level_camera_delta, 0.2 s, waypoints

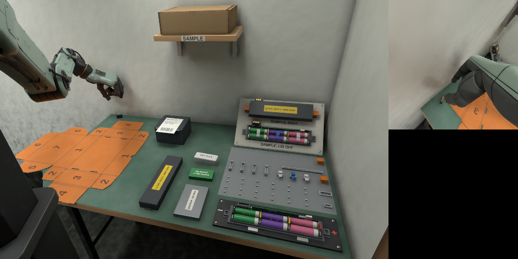R -408 455 1105, 2 96 26, 99 -6 13, 22, tips 20 27 149, 20 85 150, 8 53 89, -13 49 80. Base. Camera 578, -3 51 86, 100 6 0

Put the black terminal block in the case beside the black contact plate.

R500517500500500500499t500500500i500500500m500500500r500500499
